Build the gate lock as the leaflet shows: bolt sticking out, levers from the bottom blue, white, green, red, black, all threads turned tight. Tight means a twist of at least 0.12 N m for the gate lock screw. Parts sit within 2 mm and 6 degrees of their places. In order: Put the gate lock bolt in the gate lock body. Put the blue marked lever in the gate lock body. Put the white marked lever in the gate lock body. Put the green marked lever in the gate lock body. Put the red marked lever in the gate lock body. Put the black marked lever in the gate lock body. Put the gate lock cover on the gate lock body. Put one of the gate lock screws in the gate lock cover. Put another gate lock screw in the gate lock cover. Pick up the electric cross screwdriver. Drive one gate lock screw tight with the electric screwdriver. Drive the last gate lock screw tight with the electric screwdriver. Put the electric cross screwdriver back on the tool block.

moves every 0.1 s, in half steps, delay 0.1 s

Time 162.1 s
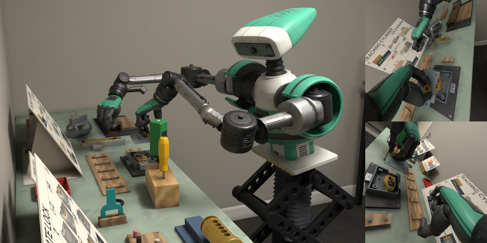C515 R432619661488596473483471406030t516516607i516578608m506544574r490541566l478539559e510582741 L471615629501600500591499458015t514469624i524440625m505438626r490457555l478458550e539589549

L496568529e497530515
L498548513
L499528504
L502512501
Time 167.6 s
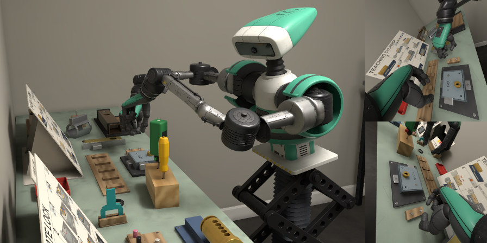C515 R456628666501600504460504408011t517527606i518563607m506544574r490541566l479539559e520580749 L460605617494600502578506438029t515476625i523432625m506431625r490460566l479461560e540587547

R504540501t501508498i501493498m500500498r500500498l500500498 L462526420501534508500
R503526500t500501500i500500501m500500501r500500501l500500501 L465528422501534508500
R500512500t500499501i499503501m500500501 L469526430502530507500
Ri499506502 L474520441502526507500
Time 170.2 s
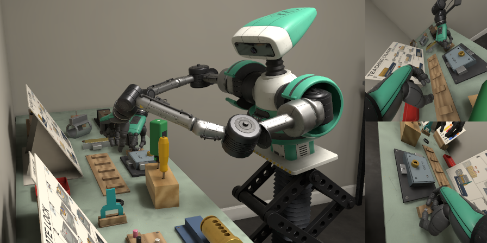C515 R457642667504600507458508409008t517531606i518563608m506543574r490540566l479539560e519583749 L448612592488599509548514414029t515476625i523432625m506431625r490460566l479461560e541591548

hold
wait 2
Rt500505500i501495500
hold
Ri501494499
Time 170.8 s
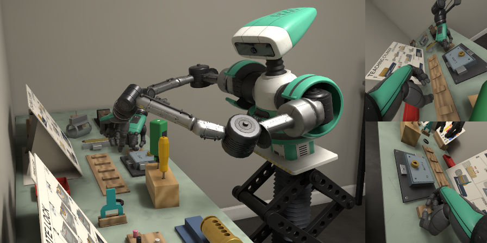C515 R458642667504600507458508409005t517533606i518561608m506543574r490540566l479539560e520583749 L448612592488599509548514414029t515476625i523432625m506431625r490460566l479461560e541591548

R501500498i500494499
Rt500501500i500495500
Rt500501500i500495500
Rt500499499i500499499r500500499l500500499
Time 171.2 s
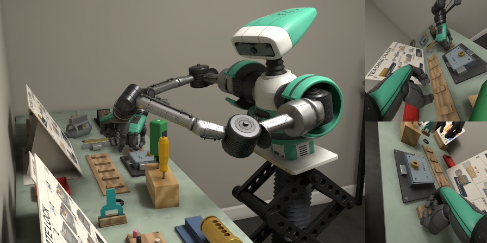C515 R458641667504600507458508409000t517535606i519555608m506543574r490540566l479539560e519583749 L448612592488599509548514414029t515476625i523432625m506431625r490460566l479461560e541591548

Rt500500499m500500498r500500498l500500498
Rt501503499i501497499m500500497r500500497l500500497
Rt500503499m500500497r500500497
Ri500497499m500500497r500500497l501501498
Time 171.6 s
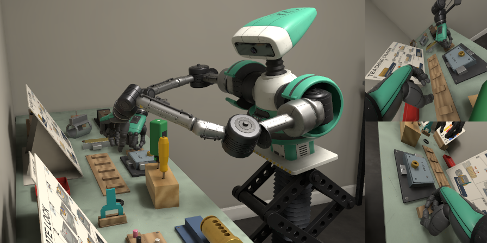C515 R458641667504600507458508409000t518535606i519555608m506543572r490540564l479539558e519583749 L448612592488599509548514414029t515476625i523432625m506431625r490460566l479461560e541591548

Rr500501498
Rm500500498l500501498
R500500500r500501499
R500494500
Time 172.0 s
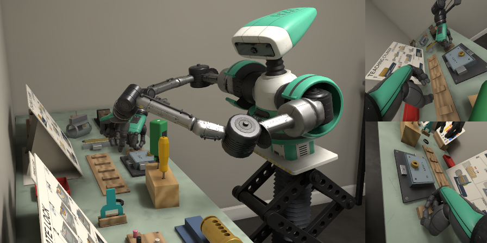C515 R458641667504600507458508409000t517535606i519554608m506543569r490541562l479540555e519583749 L448612592488599509548514414029t515476625i523432625m506431625r490460566l479461560e541591548

R500484500
R500466500
R501452498
R504444491e497484500
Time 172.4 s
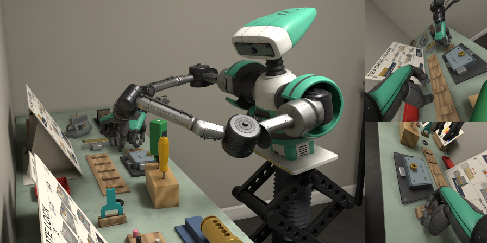C515 R457637667504600507458508410000t517535606i519554608m506543569r490541561l479540555e520582749 L448612592488599509548514414029t515476625i523432625m506431625r490460566l479461560e541591548

R511444478
R520460453
R532482429
R539496409
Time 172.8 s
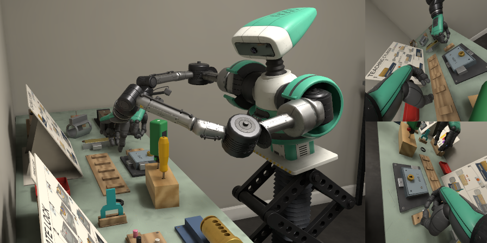C515 R460628661504600507458508410000t517535606i519554608m506543569r490541561l479540555e518580748 L448612592488599509548514414029t515476625i523432625m506431625r490460566l479461560e541591548

R541498403
R543498400
R544498403e452488450
R542498409e454486447
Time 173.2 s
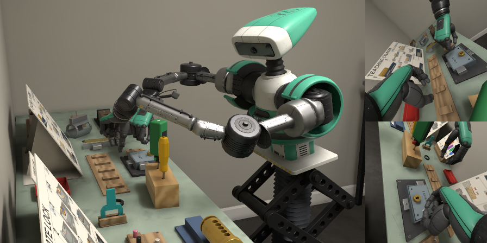C515 R469628642504600508458508410000t517535606i519554608m506543569r490541561l479540555e509579740 L448612592488599509548514414029t515476625i523432625m506431625r490460566l479461560e541591548

R536500420e461488449
R526510440498500499500
R517520463
R507526483
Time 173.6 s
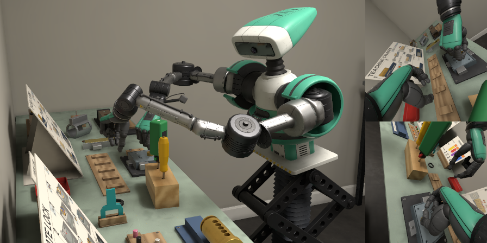C515 R475629627504600508458509410000t517535606i519554608m506543569r490541561l479540555e501577730 L448612591488599509548514414029t515476625i523432625m506431625r490460566l479461560e541591548

R504522495
R500512500
hold
R500500500
